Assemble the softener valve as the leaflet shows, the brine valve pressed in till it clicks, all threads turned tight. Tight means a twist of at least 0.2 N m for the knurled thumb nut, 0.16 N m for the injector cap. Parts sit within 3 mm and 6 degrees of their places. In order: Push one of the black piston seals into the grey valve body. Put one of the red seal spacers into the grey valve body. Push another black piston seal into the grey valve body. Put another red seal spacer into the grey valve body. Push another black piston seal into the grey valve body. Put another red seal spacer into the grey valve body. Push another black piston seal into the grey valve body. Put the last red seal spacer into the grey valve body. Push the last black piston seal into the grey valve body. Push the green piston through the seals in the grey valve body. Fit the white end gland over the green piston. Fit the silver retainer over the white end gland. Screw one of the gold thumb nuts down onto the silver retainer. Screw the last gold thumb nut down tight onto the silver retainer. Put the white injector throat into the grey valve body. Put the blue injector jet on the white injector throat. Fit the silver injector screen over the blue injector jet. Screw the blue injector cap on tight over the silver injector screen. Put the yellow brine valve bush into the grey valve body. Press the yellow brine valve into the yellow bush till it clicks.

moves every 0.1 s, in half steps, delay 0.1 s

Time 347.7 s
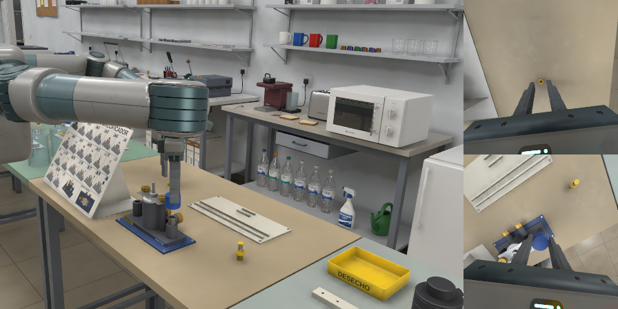C515 R464612527500600500507500400042e474532444 L445633639500600500574500567032e369539668

hold
R496498498
hold
hold
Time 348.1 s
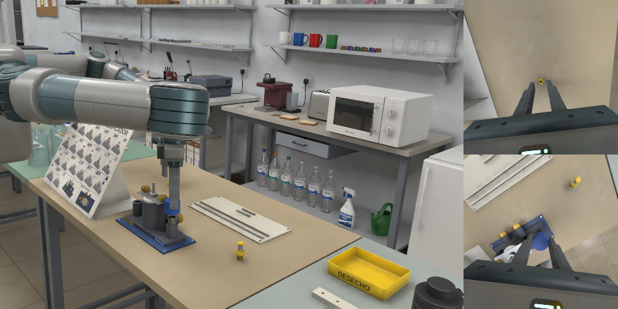C515 R463614526500600500507500400042e474533443 L445633639500600500574500567032e369539668

hold
R498498504
R498498504
hold
hold
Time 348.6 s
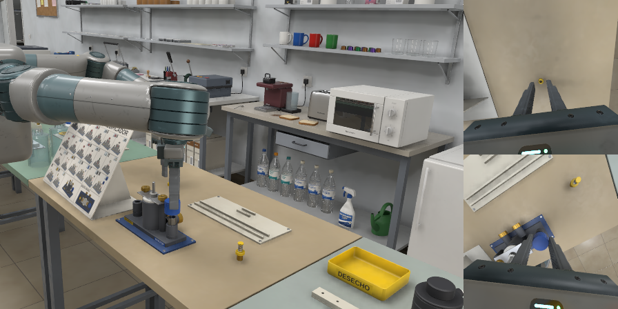C515 R464615527500600500507500400042e474533444 L445633639500600500574500567032e369539668

hold
R497512501 L497514501
R497526503 L497528501
R497540503 L497540501
R497542501 L497538501
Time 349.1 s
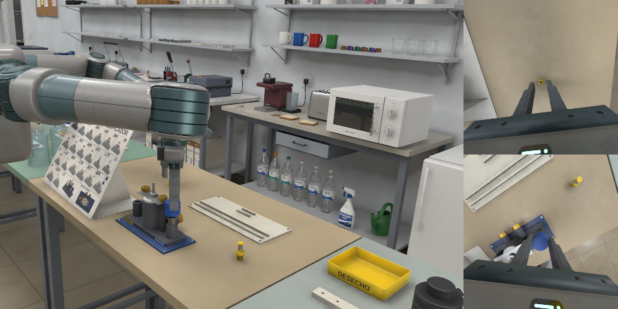C515 R464616527500600500507500400042e474533444 L445635639500600500574500567032e369540668

R496536500 L497532501
R496528498 L496522500
L496512498
R498506499
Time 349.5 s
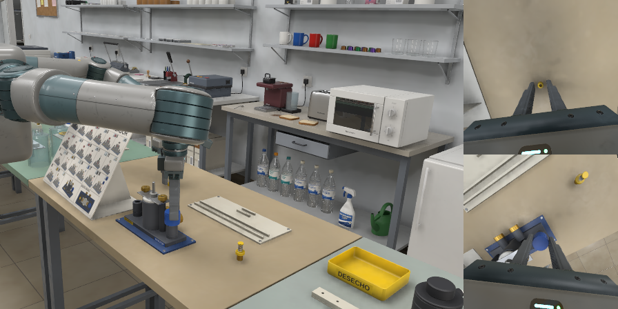C515 R463623527500600500507500400042e475536446 L445642639500600500574500567032e370544667

L498500499
R499500502500500500504 L497500501500500500478
hold
hold
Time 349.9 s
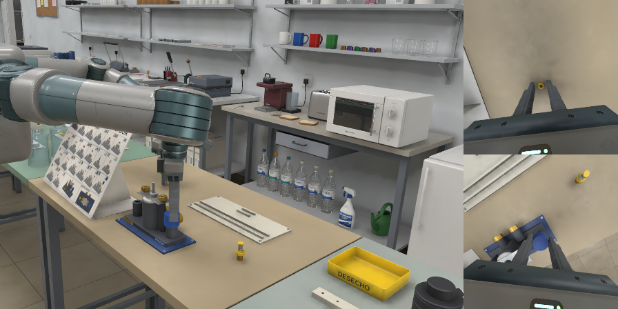C515 R463624527500600500507500400042e475536446 L445642639500600500574500567032e370545667

hold
hold
L498498499500500500494
L498498499500500500504
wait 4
R498500499500530500500e501494503
R499500497500564500500
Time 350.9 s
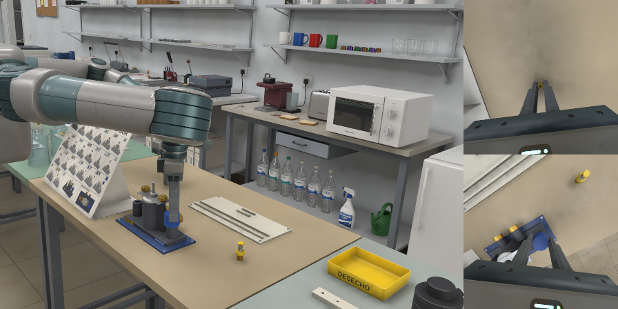C515 R463624527500600500507500400042e475536446 L445642639499600500574500567015e370545667

R497500497500602500500
R498500495501626498500 L497498501
R495500496501640498500e498504499
R493500495500644500500
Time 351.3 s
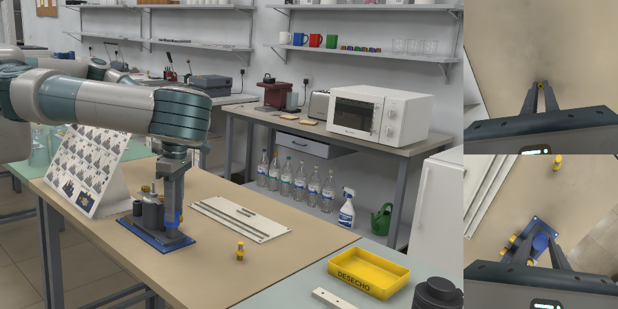C515 R463624526500600500460500408042e475536445 L445642639499600500574500567015e370545667

R493500497500644500500
R493500497500642500500
R492500499500630500500e503502503 Le503502497
R494500499500610500500
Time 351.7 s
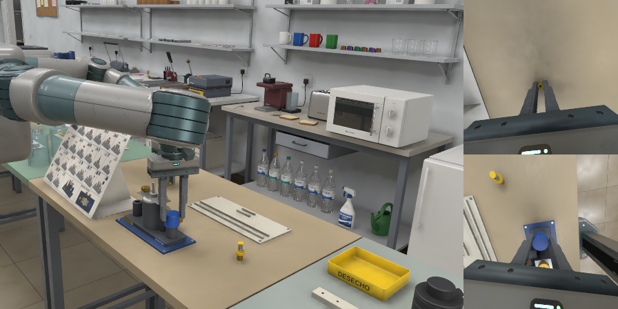C515 R462624525500600500405500468042e474537444 L445642639499600500574500567015e370545667

R496500500500572500500
R497500501500530500510
R500498500500480500506
R500496500500440500500
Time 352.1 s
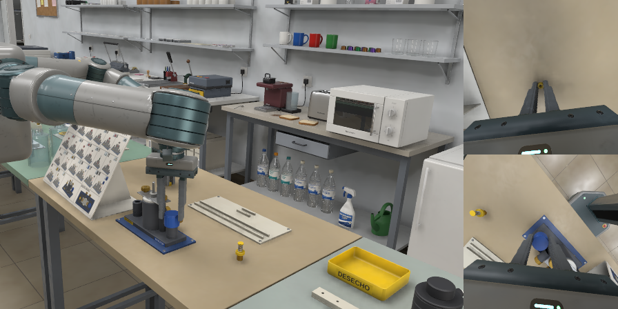C515 R462624525500600500401500517052e474537444 L445642639499600500574500567015e370545667

R502496501500402500500
R502496501500378500500e503494508 Le503502497
R503498503500366500500
R503498503500362500500
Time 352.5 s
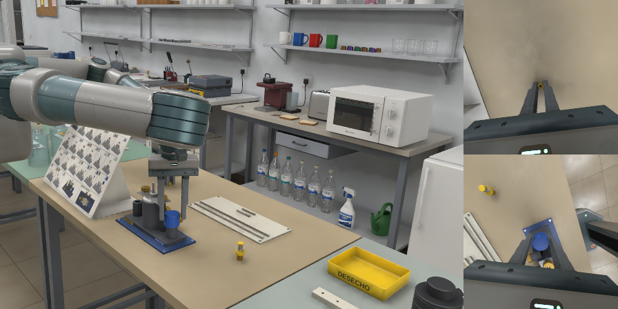C515 R463624525500600500405500470048e474537444 L445642639499600500574500567015e370544667

R502498505500358500500e505494509
R500498504500356500500
R499498506500368500500
R499498506501386498500
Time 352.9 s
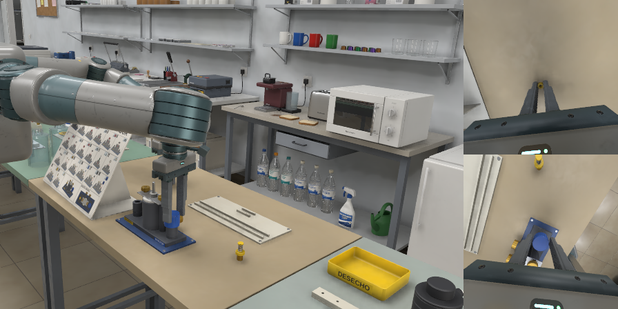C515 R463624526499600500457500410048e475536445 L445642639499600500574500567015e370544667

R498498506501422498500
R497498503500460500489
R496498498500512500500e501492507
R496498498500554500500
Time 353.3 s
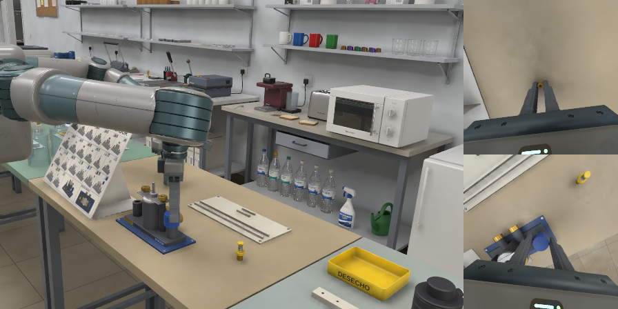C515 R464624527500600500509500400041e475536445 L445642639499600500574500567015e370544667

R495498496500596500500
R495498496500622500495
R493498495500638500500
R493498495500642500500e497506497
